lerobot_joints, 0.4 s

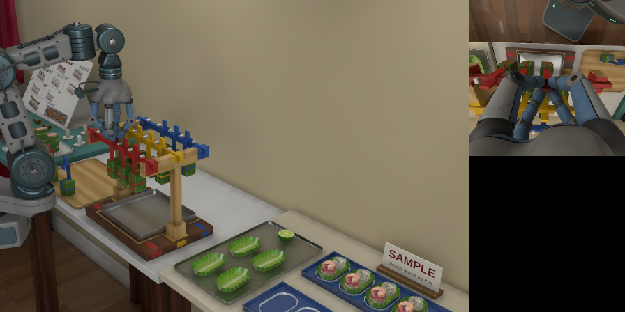R joints 34 -40 -21 107 1 94 -66, 419 -71 305, 0 0 -100, 32 95 0, 16, tips 0 -18 156, 16 0 157, 0 17 156, -16 0 156. Torso joints 541. Base. Camera 235 -1571 879, 31 87 -39, 95 -32 3
{"j1.pos": 34.3, "j2.pos": -40.3, "j3.pos": -20.9, "j4.pos": 106.8, "j5.pos": 0.9, "j6.pos": 94.2, "j7.pos": -66.2, "grip.pos": 10, "thumb_x.pos": 0.0, "thumb_y.pos": -18.0, "thumb_z.pos": 156.4, "index_x.pos": 16.2, "index_y.pos": 0.0, "index_z.pos": 156.8, "middle_x.pos": 0.0, "middle_y.pos": 17.2, "middle_z.pos": 156.4, "ring_x.pos": -15.7, "ring_y.pos": 0.0, "ring_z.pos": 156.4, "t1.pos": 540.9, "forward.pos": 0.0, "left.pos": 0.0, "turn_left.pos": 0.0}

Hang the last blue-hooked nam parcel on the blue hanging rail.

{"j1.pos": 33.8, "j2.pos": -39.6, "j3.pos": -19.9, "j4.pos": 101.4, "j5.pos": 0.4, "j6.pos": 98.7, "j7.pos": -66.9, "grip.pos": 13, "thumb_x.pos": 0.0, "thumb_y.pos": -20.8, "thumb_z.pos": 157.4, "index_x.pos": 21.3, "index_y.pos": 0.0, "index_z.pos": 157.9, "middle_x.pos": 0.0, "middle_y.pos": 20.2, "middle_z.pos": 157.5, "ring_x.pos": -20.7, "ring_y.pos": 0.0, "ring_z.pos": 157.4, "t1.pos": 540.9, "forward.pos": 0.0, "left.pos": 0.0, "turn_left.pos": 0.0}
